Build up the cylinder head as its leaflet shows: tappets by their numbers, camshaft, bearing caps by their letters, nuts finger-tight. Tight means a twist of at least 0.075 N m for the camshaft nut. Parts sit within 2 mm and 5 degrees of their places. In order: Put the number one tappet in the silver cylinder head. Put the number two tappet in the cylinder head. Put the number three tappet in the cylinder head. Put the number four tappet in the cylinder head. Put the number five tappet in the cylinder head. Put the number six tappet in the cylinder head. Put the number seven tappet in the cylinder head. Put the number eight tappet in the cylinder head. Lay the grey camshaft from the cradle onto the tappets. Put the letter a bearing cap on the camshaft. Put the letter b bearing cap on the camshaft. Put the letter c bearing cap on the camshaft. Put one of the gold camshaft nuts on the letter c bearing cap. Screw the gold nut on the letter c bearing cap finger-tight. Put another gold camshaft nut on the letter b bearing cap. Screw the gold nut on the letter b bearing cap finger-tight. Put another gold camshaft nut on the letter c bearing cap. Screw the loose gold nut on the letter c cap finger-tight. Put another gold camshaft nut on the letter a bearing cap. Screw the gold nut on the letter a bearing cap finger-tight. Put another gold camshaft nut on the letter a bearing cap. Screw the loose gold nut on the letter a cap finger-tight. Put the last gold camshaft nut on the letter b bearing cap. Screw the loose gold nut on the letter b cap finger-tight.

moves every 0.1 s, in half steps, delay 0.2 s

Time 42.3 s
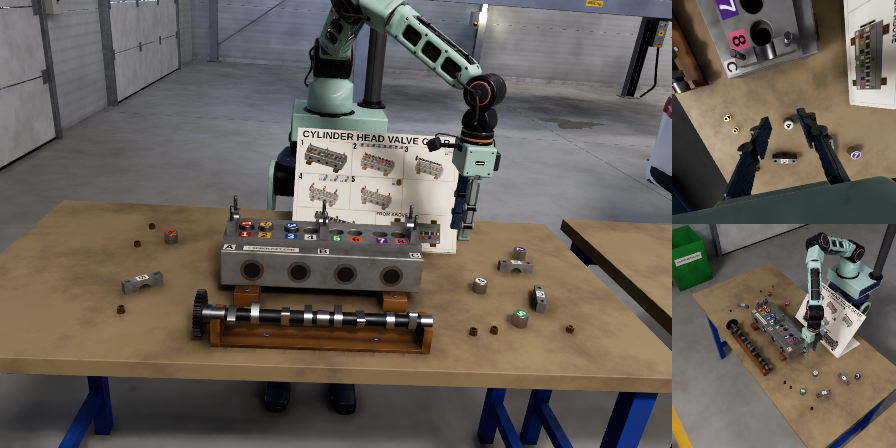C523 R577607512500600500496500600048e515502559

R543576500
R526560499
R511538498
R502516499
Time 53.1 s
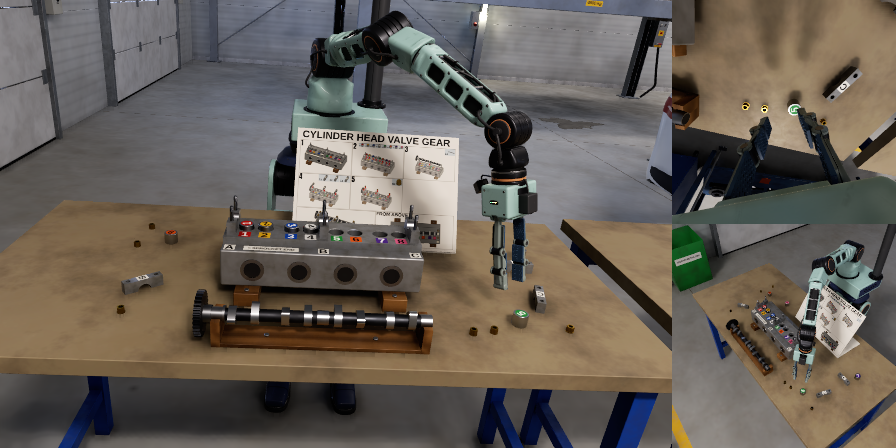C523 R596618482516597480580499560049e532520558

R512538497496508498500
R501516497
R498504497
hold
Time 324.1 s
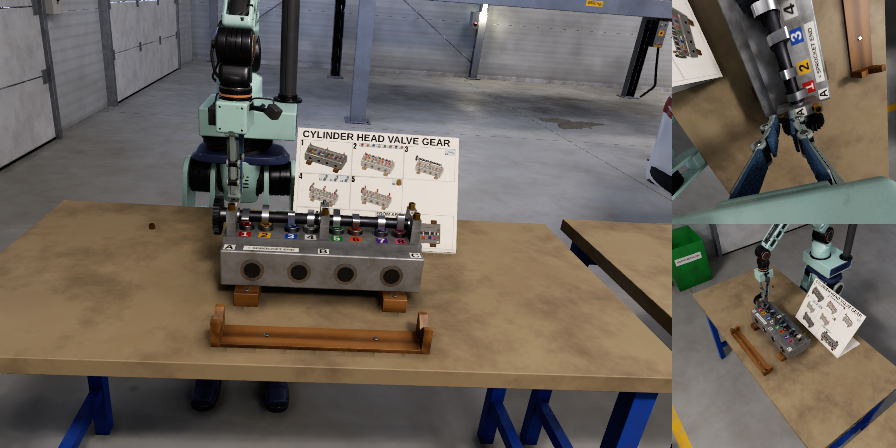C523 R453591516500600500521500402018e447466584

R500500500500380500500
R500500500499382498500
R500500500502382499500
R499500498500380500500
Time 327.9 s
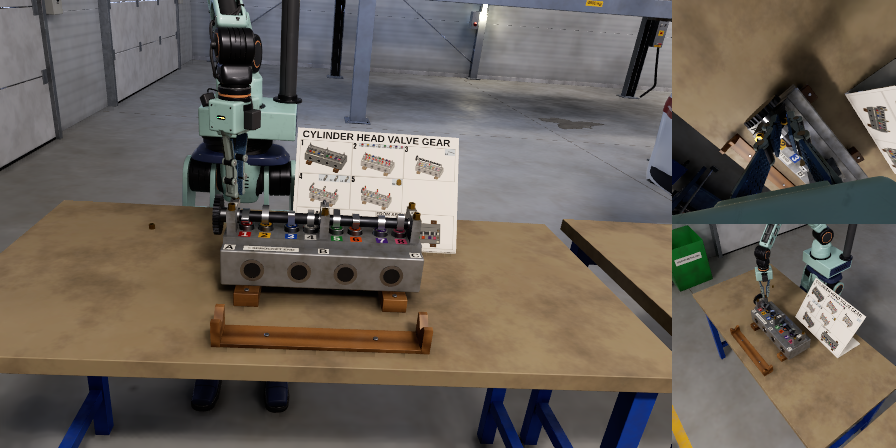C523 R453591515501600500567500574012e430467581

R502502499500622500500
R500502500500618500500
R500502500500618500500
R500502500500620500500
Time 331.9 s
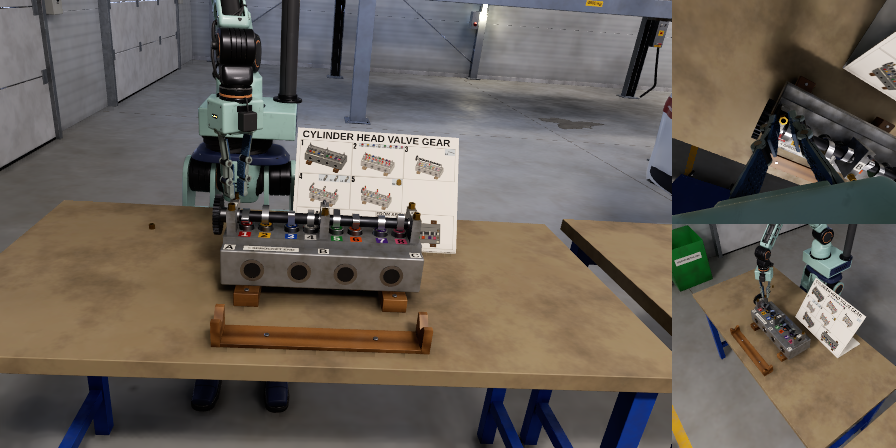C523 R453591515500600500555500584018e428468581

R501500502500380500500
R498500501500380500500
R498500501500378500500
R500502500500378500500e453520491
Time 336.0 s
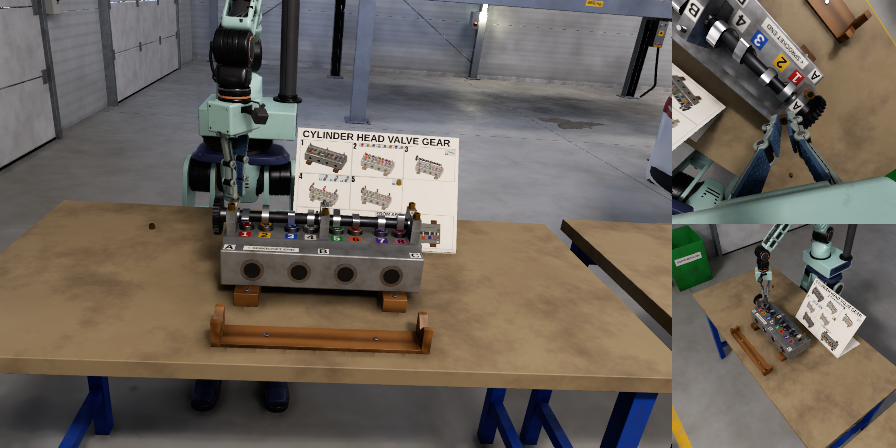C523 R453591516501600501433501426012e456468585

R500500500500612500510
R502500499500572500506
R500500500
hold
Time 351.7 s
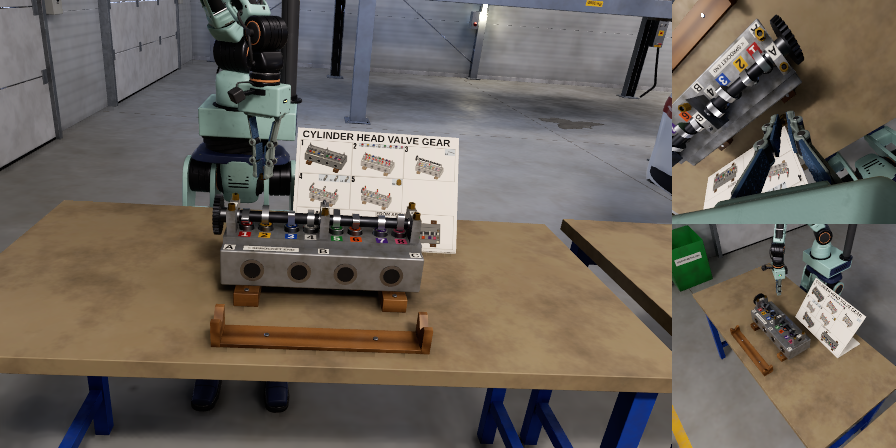C523 R469583530500600499402500521012e415469581

R584488463499424498500
R586500464500422500500
R579522466500424500500
R568538471499430498500
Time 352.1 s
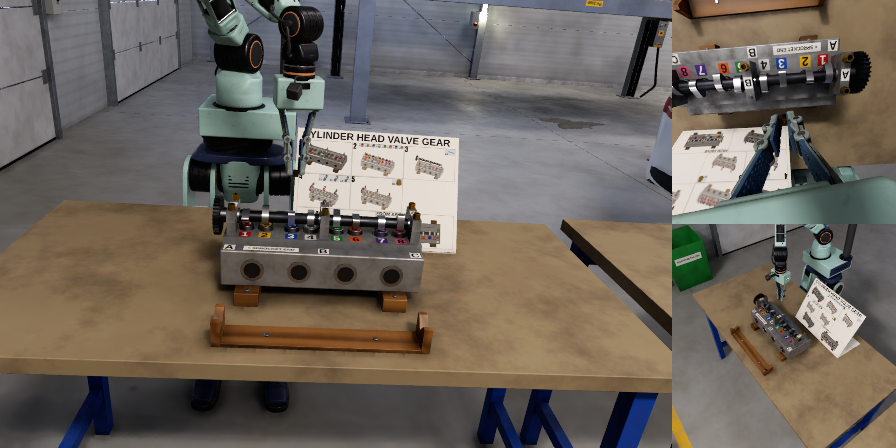C523 R487579523501600500407500464012e422480569

R541542482497450499500
R516534492497472499500
R503518498
hold
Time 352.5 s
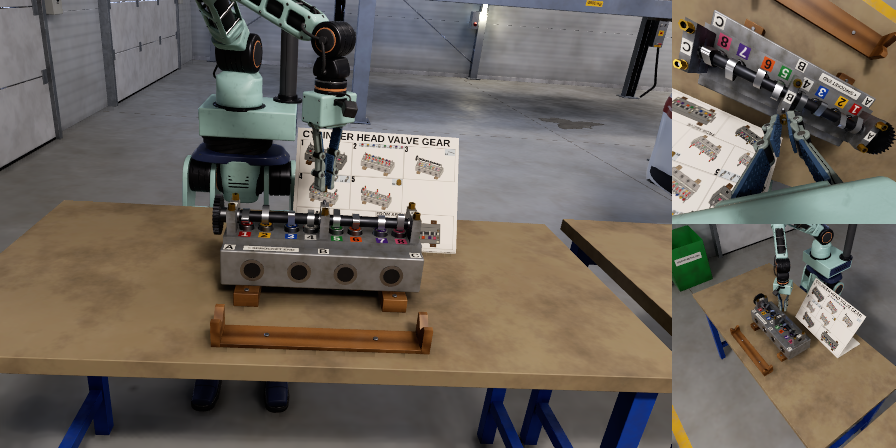C523 R500587518500600500431500428012e429490562

hold
hold
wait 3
R500502500
R499504498
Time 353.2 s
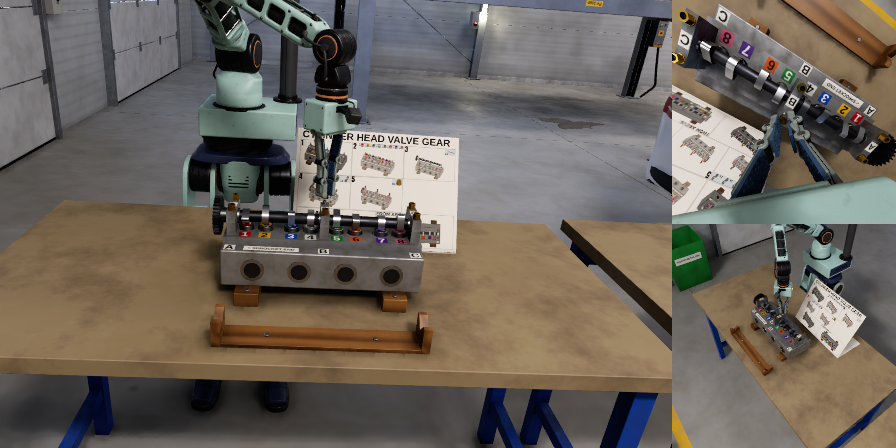C523 R500588517501600499433500426012e428490562

R500506500
R500508500
R500512500
R500510500
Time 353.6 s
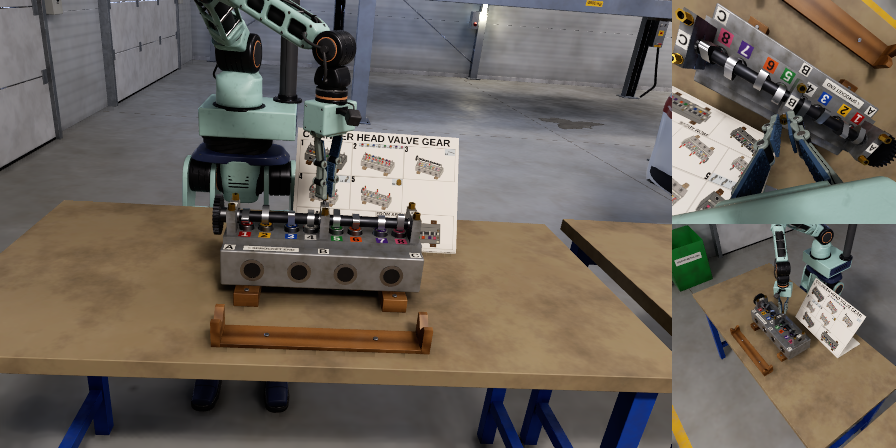C523 R500589517501600499432500426012e428490561

hold
R500502500
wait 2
R500502500500530500500
R500500500500580500500e510486508
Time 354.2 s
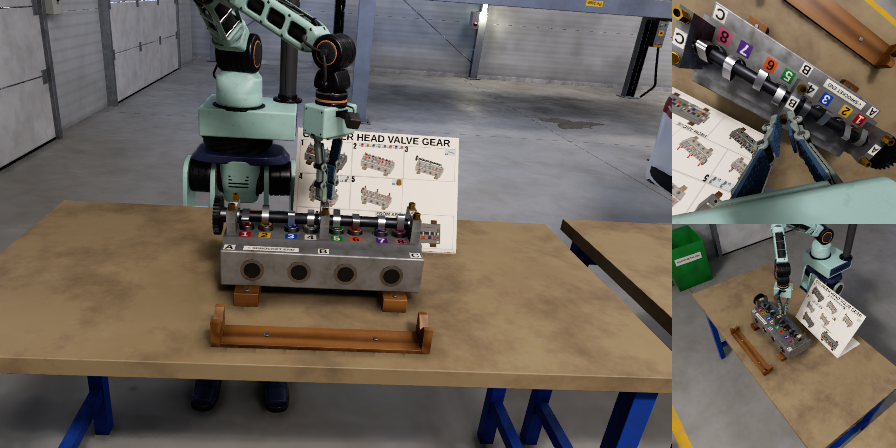C523 R500590517501600499432500426012e428491561

R500500500500612500500
R500500500500618500500
R500500500500620500500
R500500500500622500500
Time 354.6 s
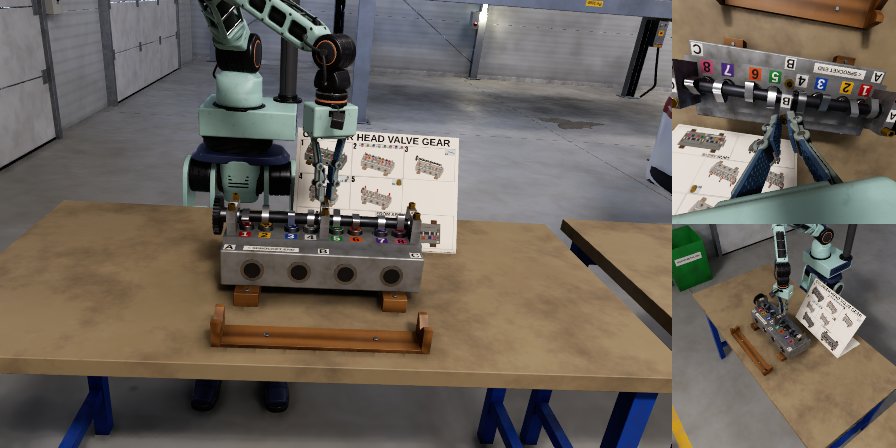C523 R500590517501600499403501477012e432487563

R500500500500622500500
R500500500500620500500
R500500500500622500500
R500500500501620502500
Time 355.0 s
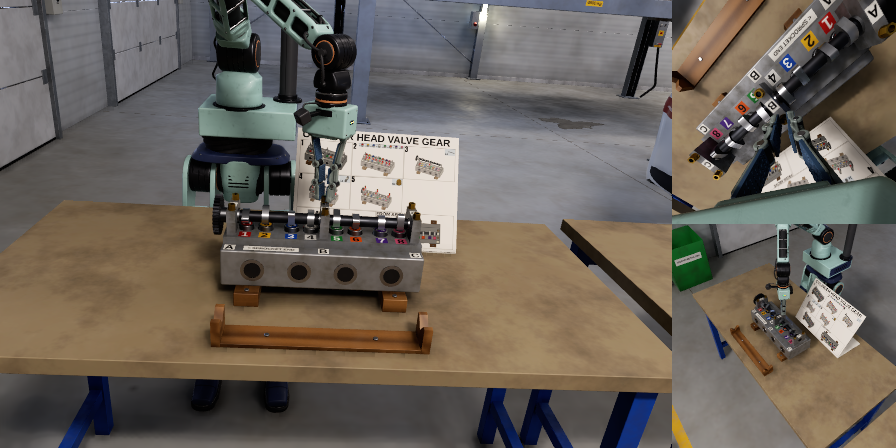C523 R500590517501600499422501562012e439481568

R500500500501622502500e529486514
R500500500500622500500
R500500500500618500500
R501500502501622502500
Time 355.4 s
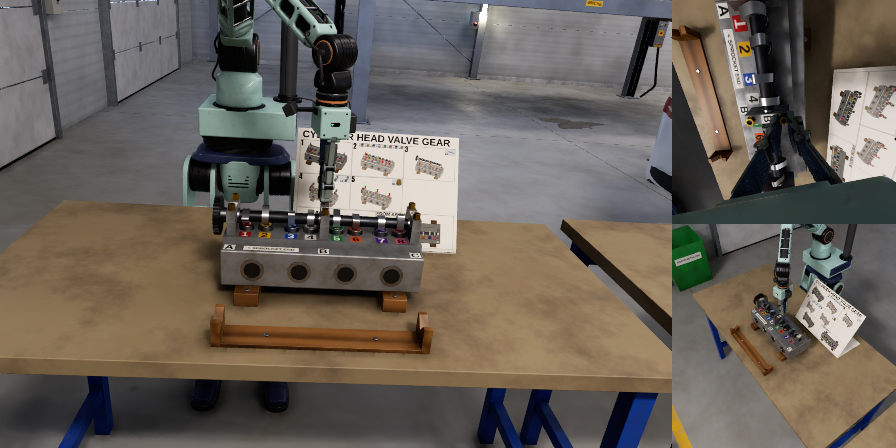C523 R500590517500600500500500600012e445477571

R501500502501618502500
R501500502500618500500
R501500502498622501500
R501500502501622502500
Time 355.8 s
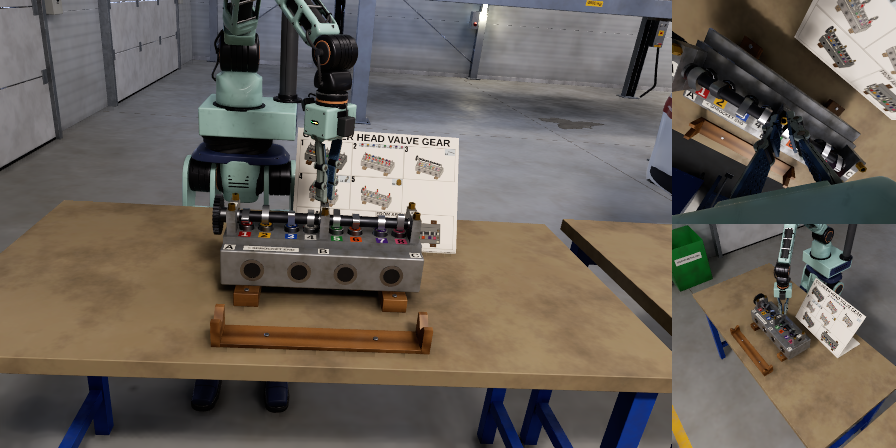C523 R500590518500600500578499563012e452475575

R500500500500618500500
R501500502500618500500e524496515
R501500502500620500500
R501500502500622500500
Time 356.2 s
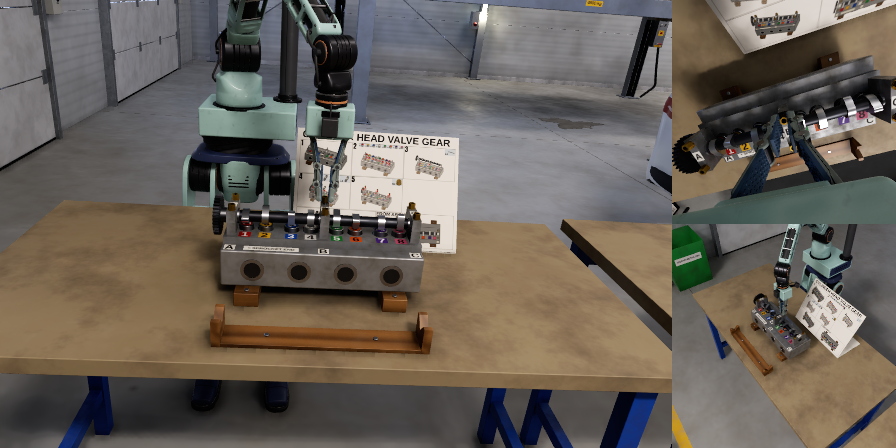C523 R500591518501600500598499479012e458474579

R500500500500620500500
R500500500500618500500
R500500500501618502500
R500500500501620502500
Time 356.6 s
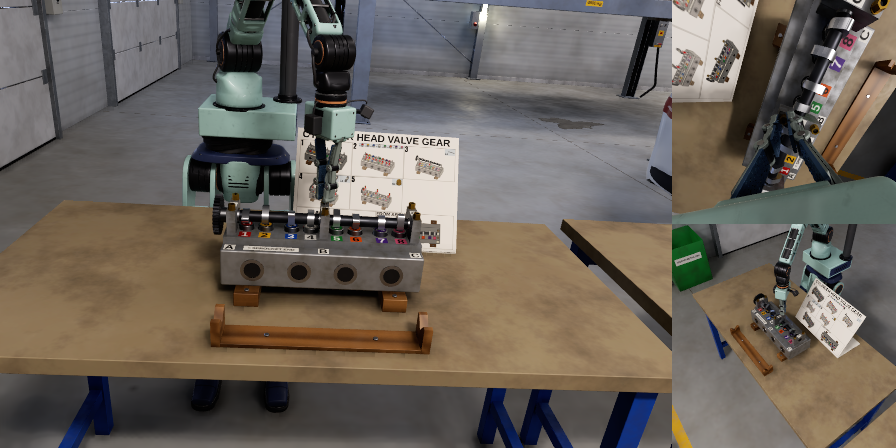C523 R500591518501600500543500410012e465473583

R500500500500620500500
R500500500498618501510
R500500500498588501500
R500500500500542500500
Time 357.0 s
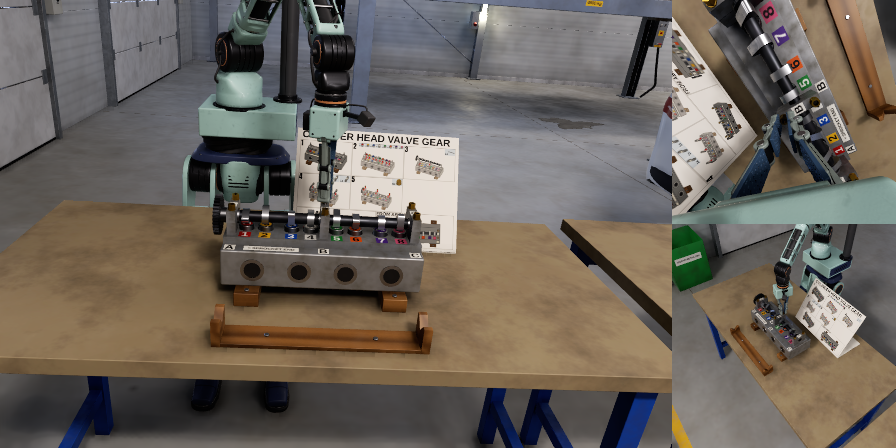C523 R500591518502600500457501410012e472474587

hold
R499500498
R500500500501468502500
R501500502499420503500e476496485
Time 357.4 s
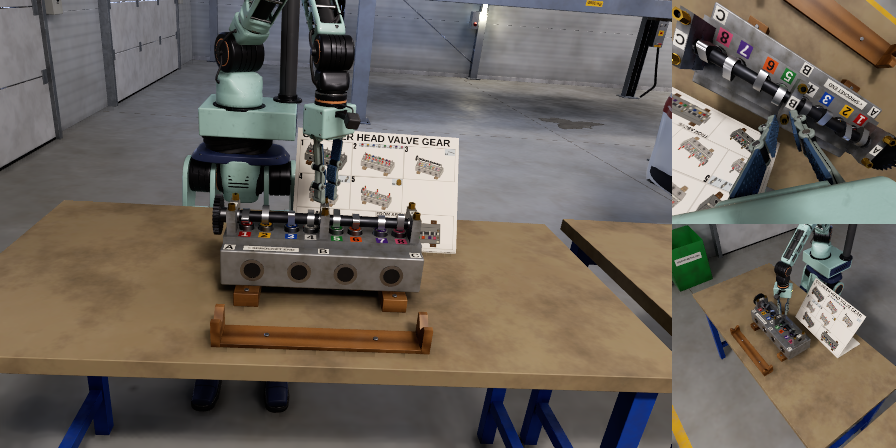C523 R500591518501600500432501426022e473474587

R500500500498388501500
R500498500500378500500
R500498500500378500500
R500500500500380500500
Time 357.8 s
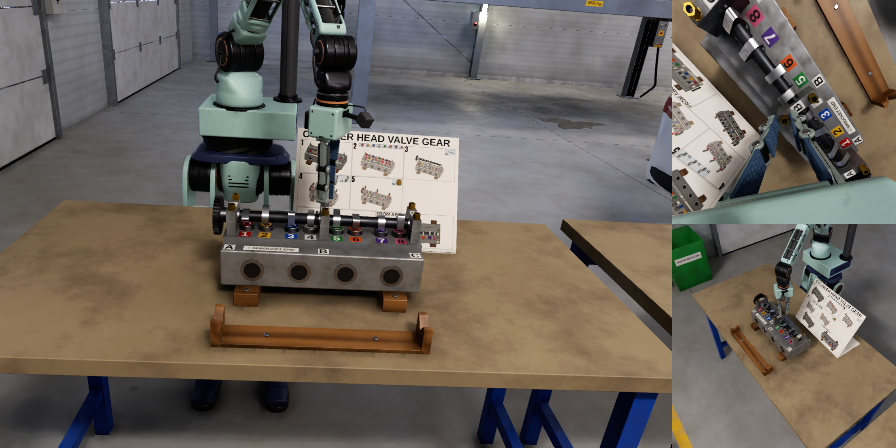C523 R500591518500600500487500401022e467473584

R500500500500380500500
R500500500502382499500
R500500500502382499500
R499500498500380500500
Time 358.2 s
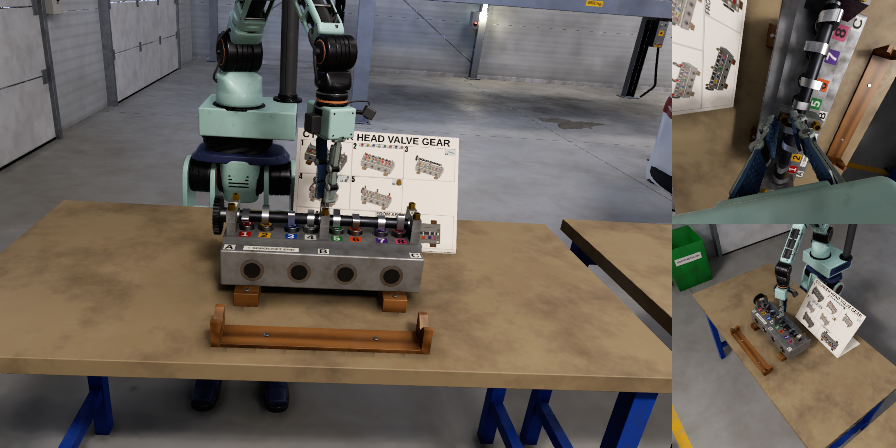C523 R500590518501600500577499436022e461473581

R500500500500380500500
R500500500500378500500
R500500500500378500500
R500502500500380500500
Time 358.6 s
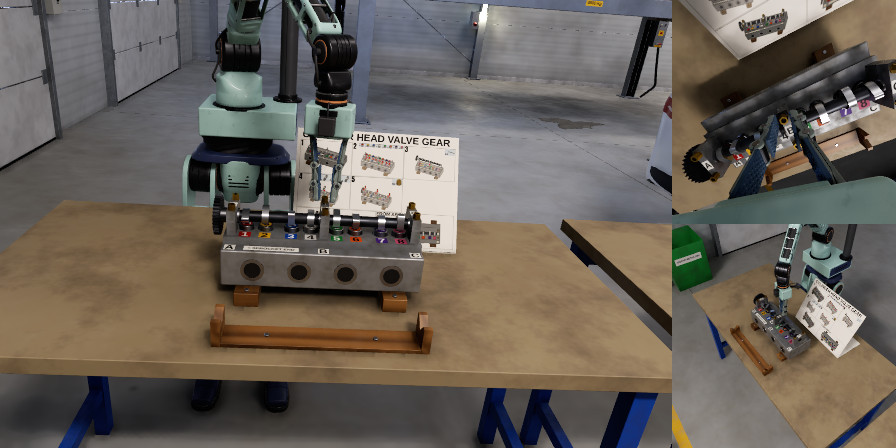C523 R500590518501600500600499509022e454474577

R500502500500380500500
R500500500500382500500e465514480
R498500501500380500500
R500500500500382500500
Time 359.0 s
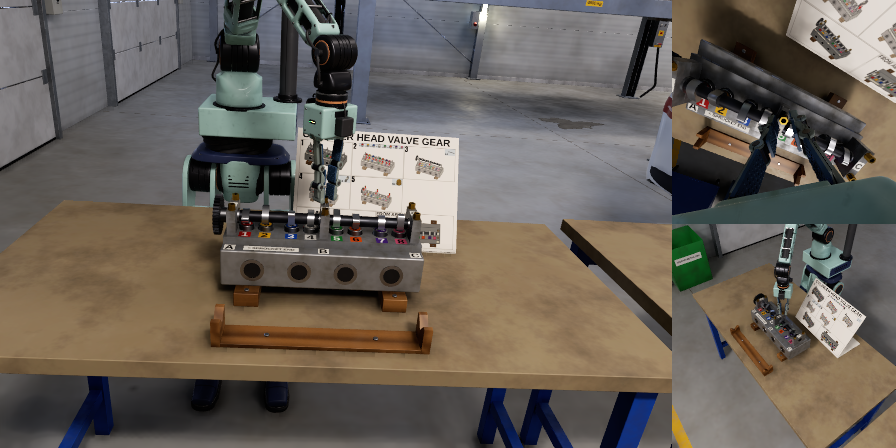C523 R500590517501600500555500584022e448476573

R500500500500380500500
R500500500500380500500
R500500500500382500500
R500502500500382500500
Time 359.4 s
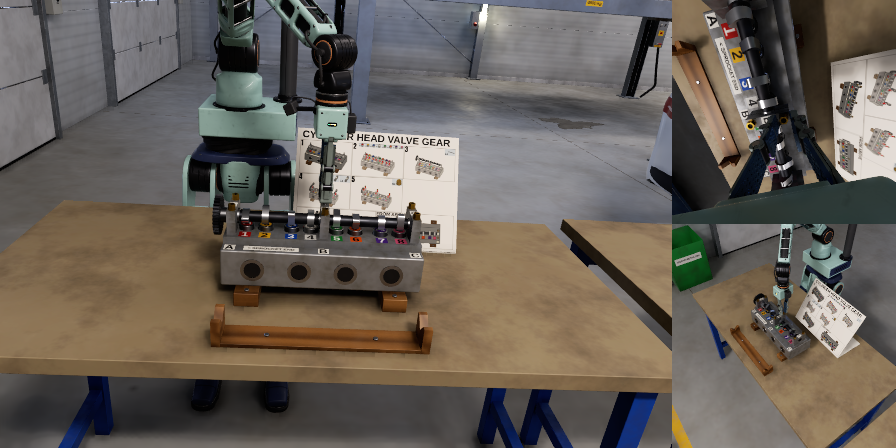C523 R500590517500600500468501595022e441480569

R500500500500380500500e468526478
R500500500500378500500
R500500500500378500500
R500500500500380500500
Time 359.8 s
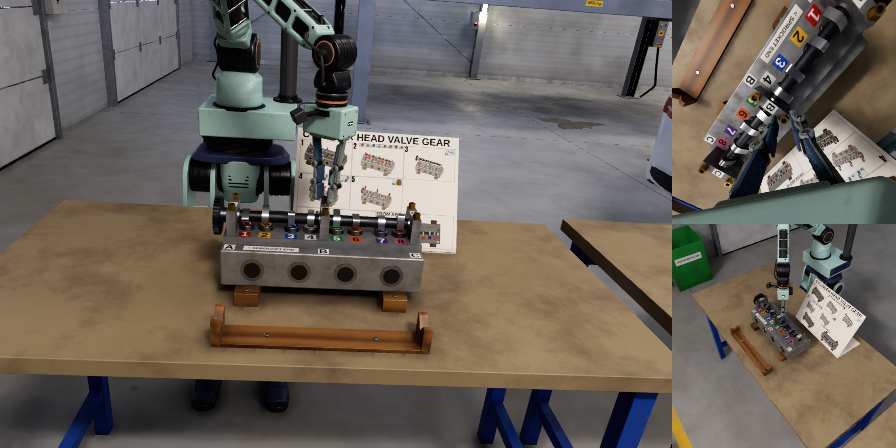C523 R500590517500600500403500524022e434485565

R500500500500378500500
R500502500500380500485
R500502500500412500500e481526486
R500500500500460500500
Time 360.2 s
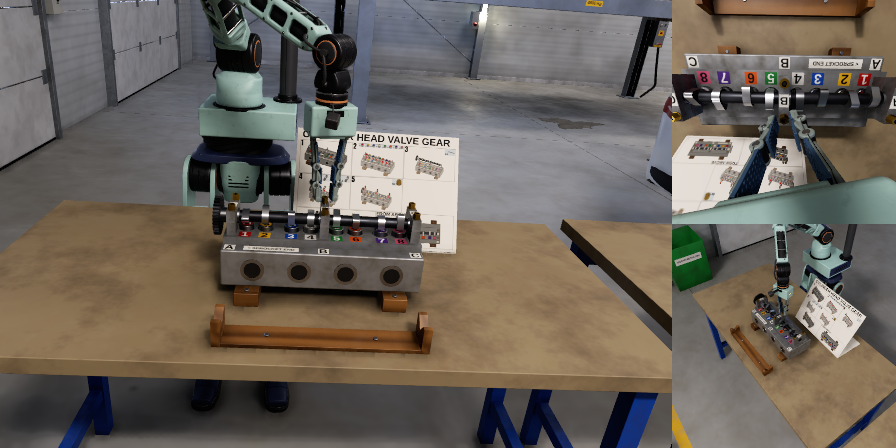C523 R499590517500600499414500449022e429490561

R500500500500490500500
hold
hold
hold
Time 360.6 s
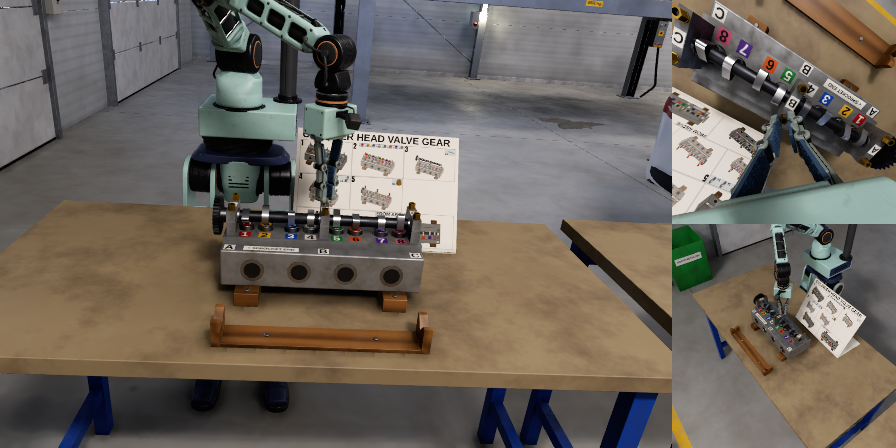C523 R500590517500600499433500426012e428492560

hold
R500500500500550500500
R500500500500600500500
R500500500500622500500
R500500500500620500500
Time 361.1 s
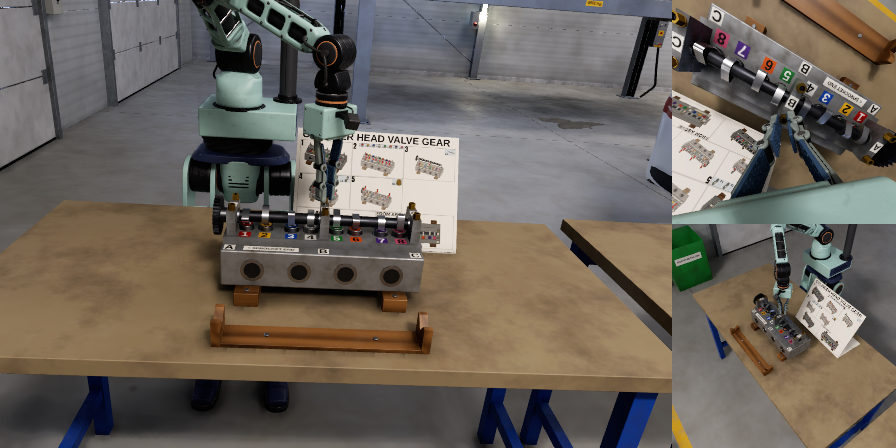C523 R500590517500600500417500445012e430489562

R500500500500620500500e524476515
R500500500500622500500
R500500500500620500500
R500500500501620502500
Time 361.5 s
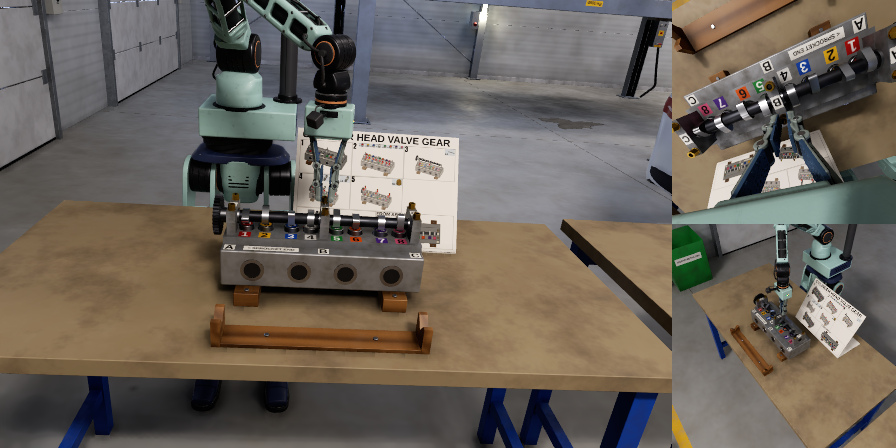C523 R500590517501600500405501531012e435484566

R500500500501622502500
R500500500501622502500
R500500500500618500500
R500500500500620500500e527486515
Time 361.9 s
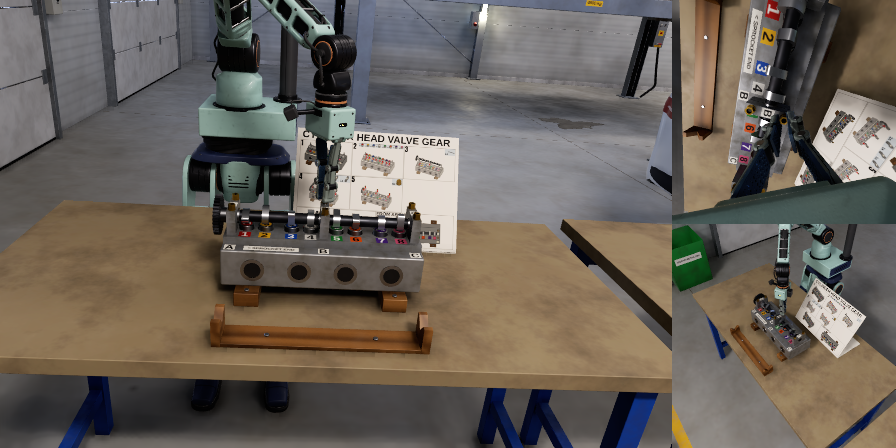C523 R500590517501600500465500594012e442479570

R500500500501622502500
R500500500501620502500
R500500500498620501500
R500500500498620501500
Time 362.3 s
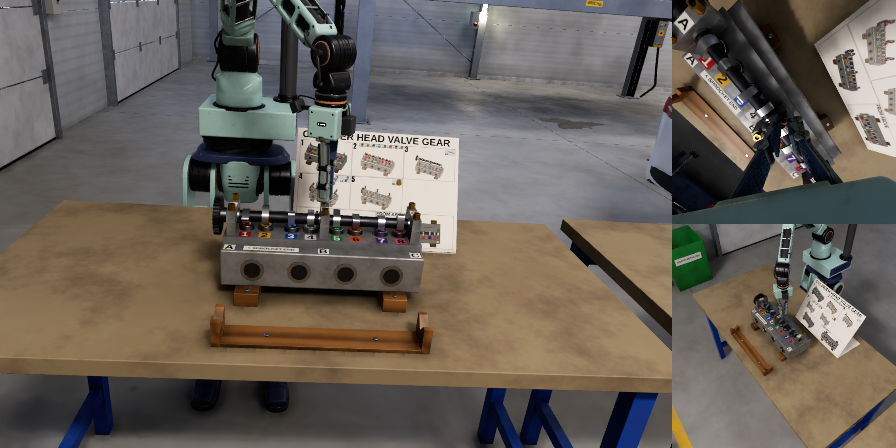C523 R500591517501600500551499586012e449476574

R500500500500622500500
R500500500500618500500
R500500500500620500500
R500500500500618500500
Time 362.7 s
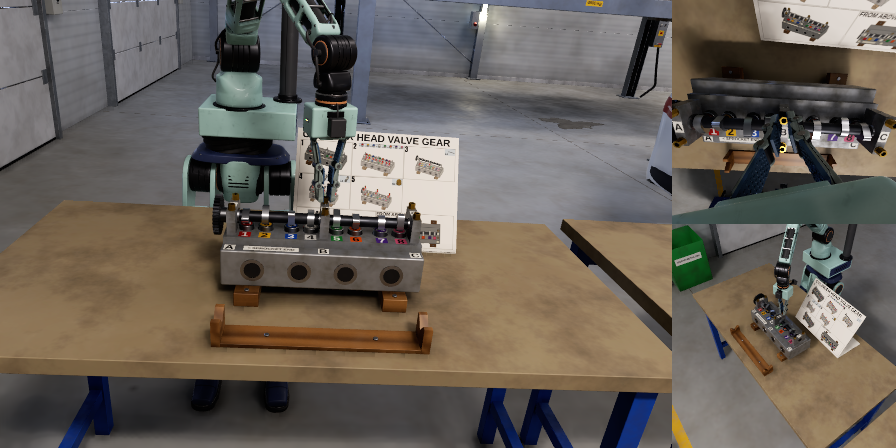C523 R500591518501600500599499513012e456474578

R500500500500620500500e526498514
R500500500500622500500
R500500500500620500500
R500500500500620500500
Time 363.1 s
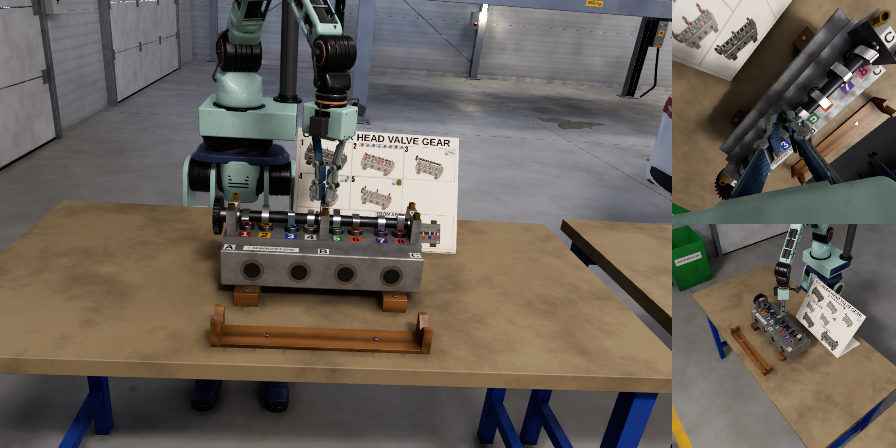C523 R500591518501600500564499423012e462473581

R500498500500620500500
R500498500500622500500
R500498500501622502500
R500498500500612500510
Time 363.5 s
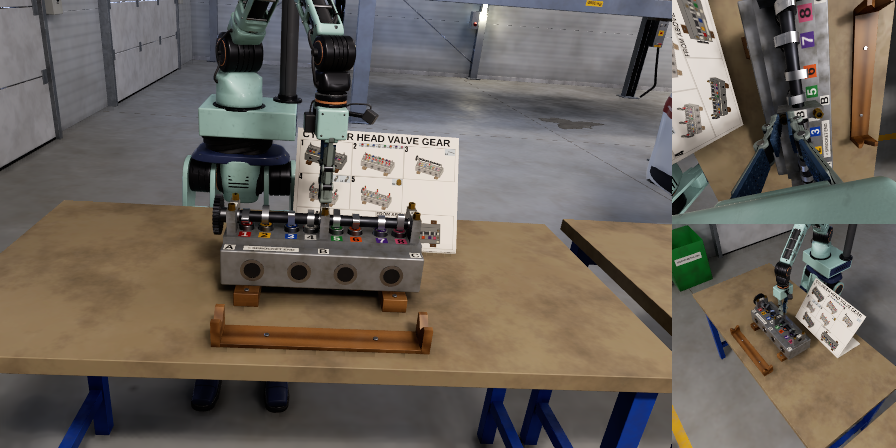C523 R500591518501600500492500400012e469473585

R500498500500570500500
R500498500500526500500
hold
R498502501501490502500
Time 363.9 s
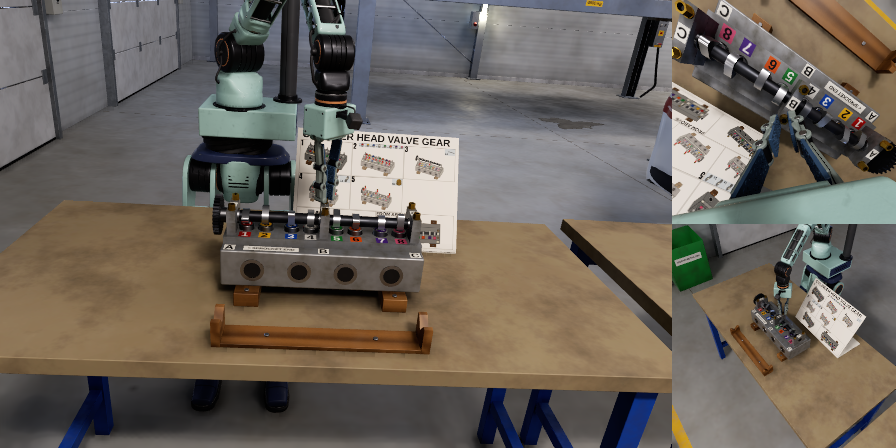C523 R500590518501600500433501426023e473474587

R498502501501448502500
R500502500500406500500
R500500500499384498500
R500500500500378500500e462494482
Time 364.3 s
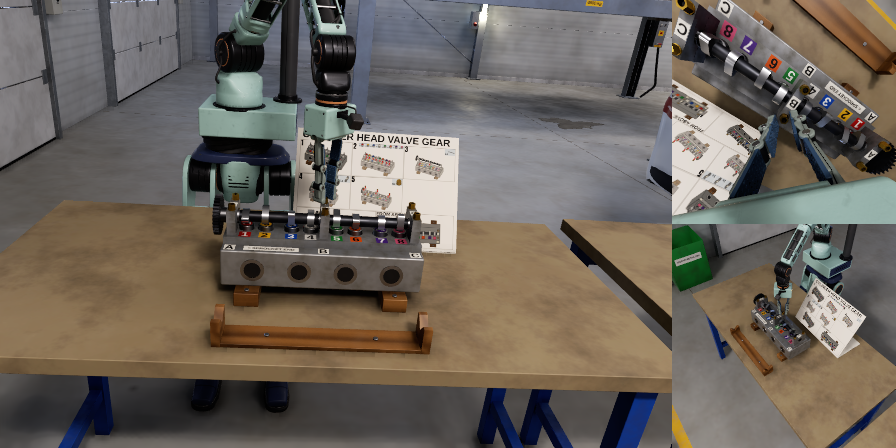C523 R500591518500600501453501412023e471474586

R500498500500380500500
R500500500500382500500
R500500500500382500500
R500500500500380500500
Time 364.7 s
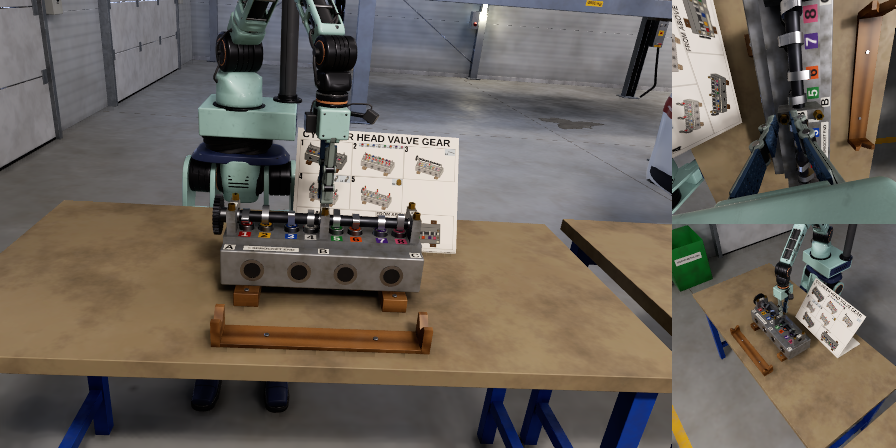C523 R500591518500600500539500408023e463473582

R500500500502380499500
R500500500502378499500
R500500500500380500500
R500500500500380500500
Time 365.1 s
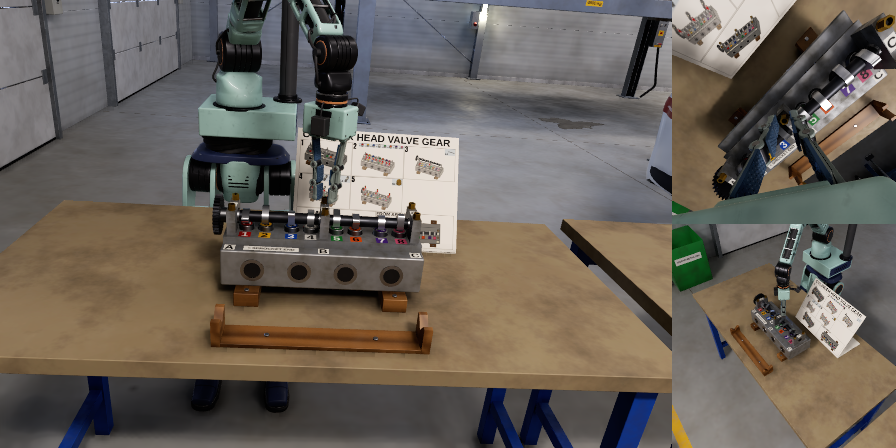C523 R500591518500600500599500485023e457474578

R500500500500382500500
R499500498500380500500
R500500500500380500500e464514479
R500500500500378500500
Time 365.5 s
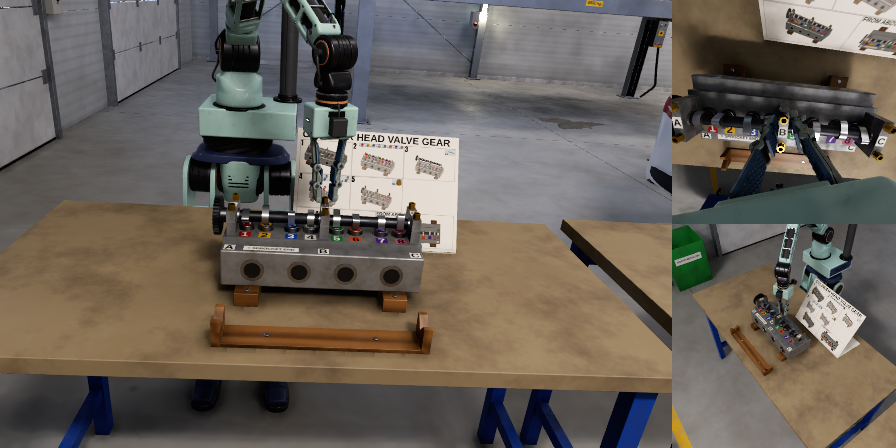C523 R500591518500600500581500558023e451475575

R500502500500382500500
R501500502500380500500
R500500500500380500500
R500500500500382500500
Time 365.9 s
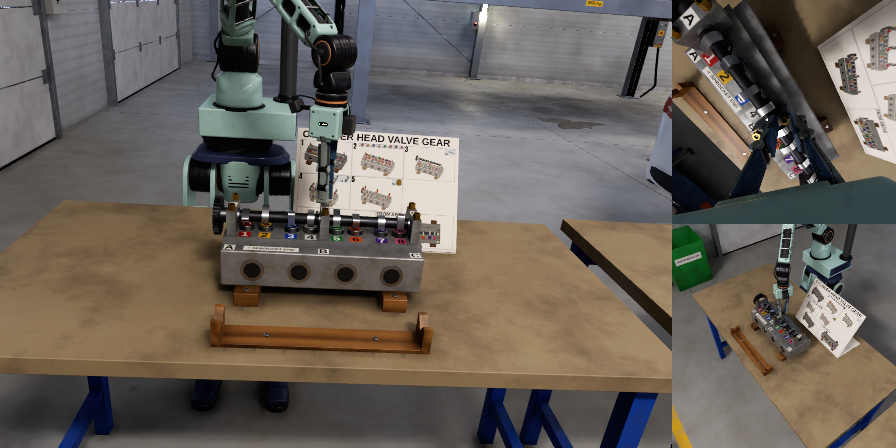C523 R500591518500600499504501600023e443478571

R500502500500378500500
R500502500501378502500
R500500500500378500500e467528476
R500500500500380500500
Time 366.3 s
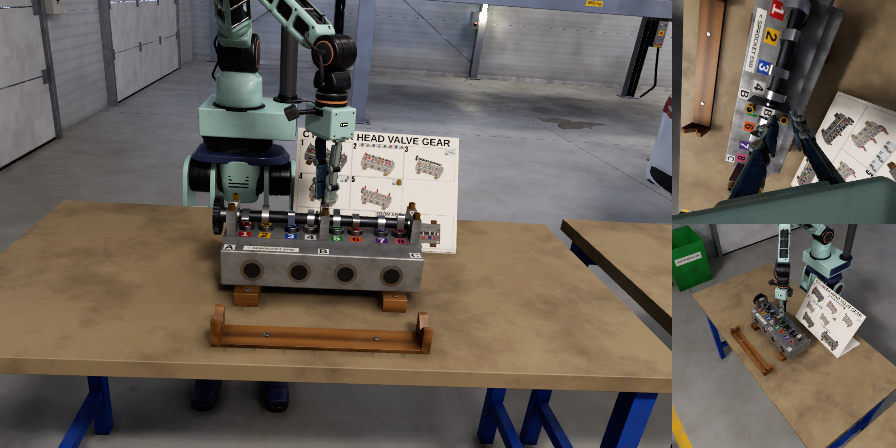C523 R500591518500600500418500557023e437482567

R498500501500380500500
R500500500500382500500
R500500500500380500500
R500500500500388500485
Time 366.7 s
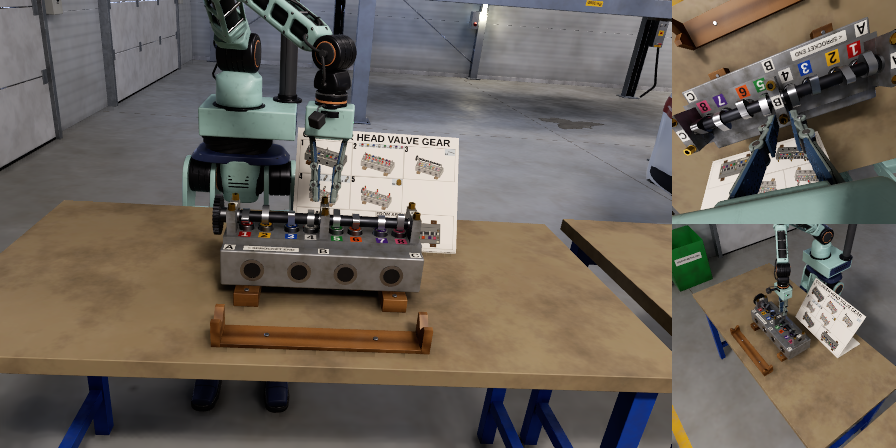C523 R499590518500600499402500482023e431488563

R500502500500430500500
hold
R500500500
hold
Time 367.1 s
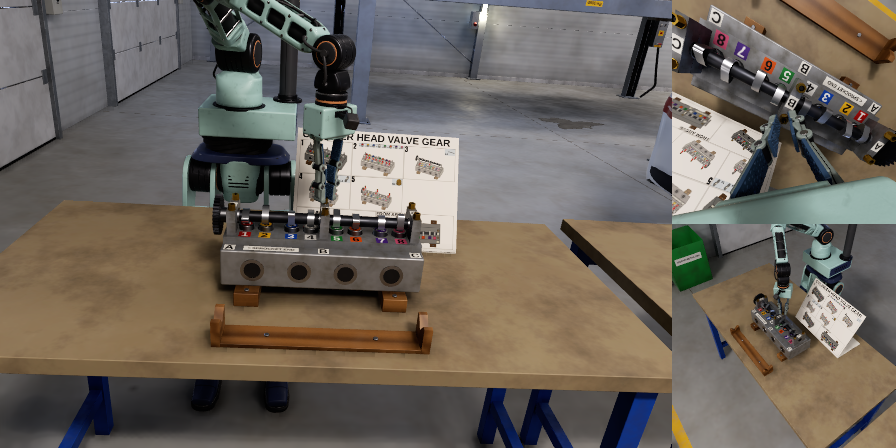C523 R499590517501600499432500426013e428491561

R500500500500500500500
hold
hold
R500500500500550500500e507494503
R500500500500600500500
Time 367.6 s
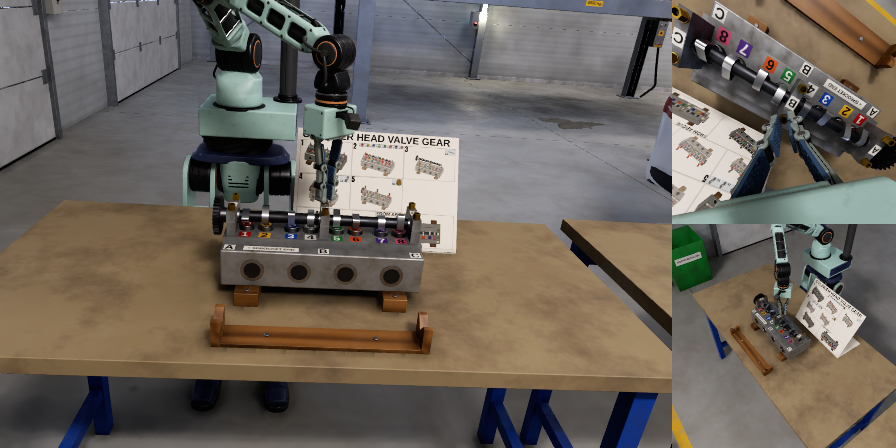C523 R499590517501600499433500426012e428491561

R500500500500620500500
R500500500500618500500
R500500500500620500500
R500500500501620502500
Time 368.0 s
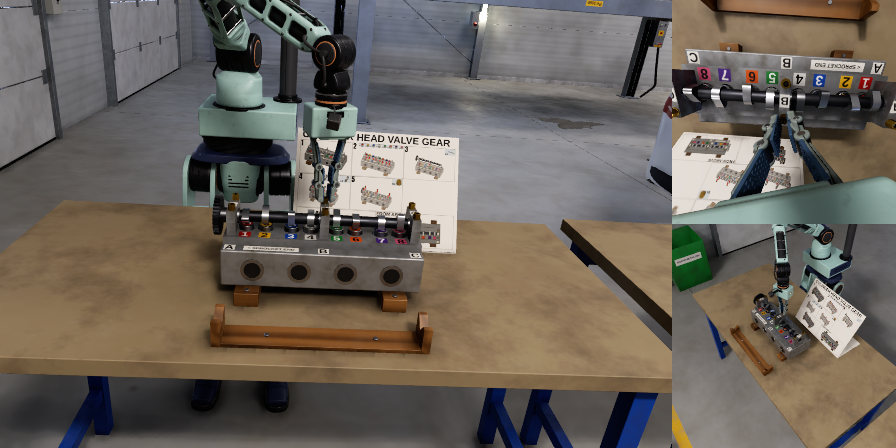C523 R500590517501600499401501487012e433486564

R500500500501620502500
R500500500500618500500e524482515
R500500500500622500500
R500500500500622500500
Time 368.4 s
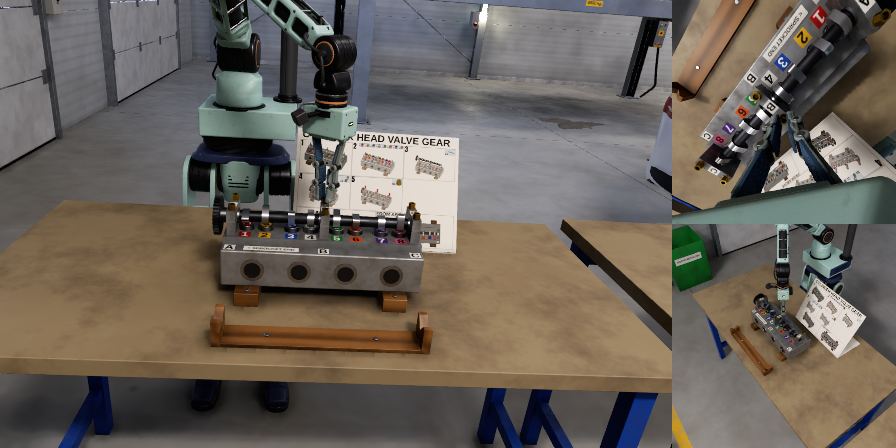C523 R500591517501600500427501569012e439481567

R500500500501618502500
R500500500501618502500
R500500500500620500500
R498500501498622501500
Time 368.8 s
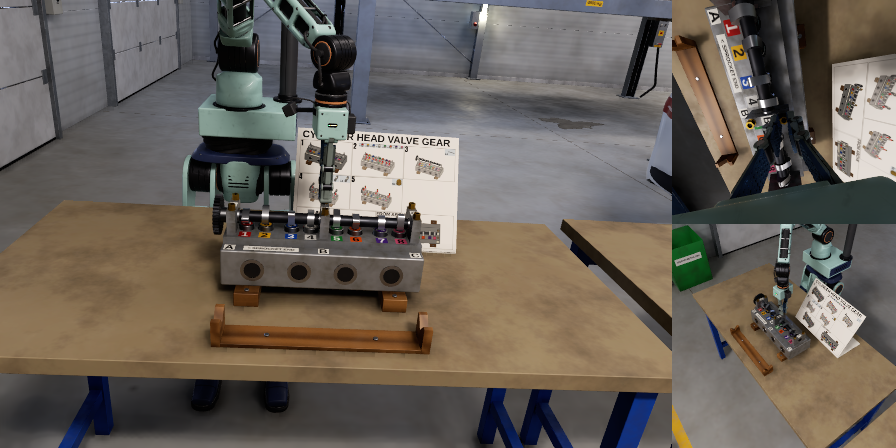C523 R500591517501600500508500600012e445478571

R500500500501618502500
R500500500501620502500
R498500501500620500500
R498500501498620501500e526492517
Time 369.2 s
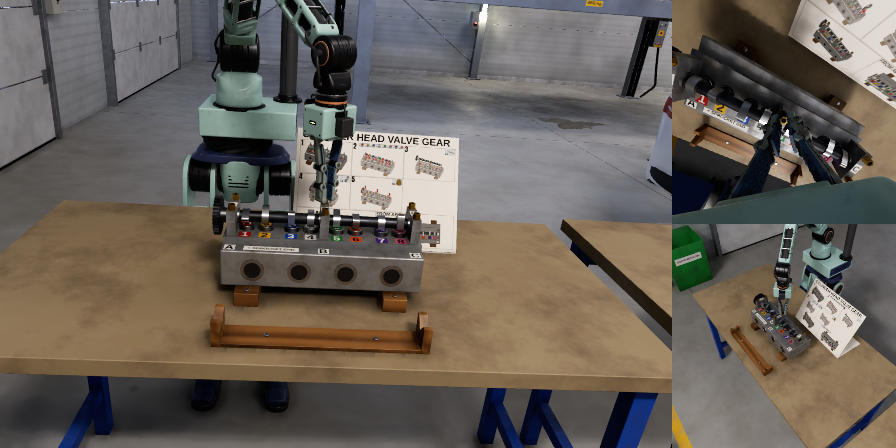C523 R500591517501600500589499545012e452475576

R501500502501620502500
R500500500500620500500
R501500502500618500500
R501500502500618500500
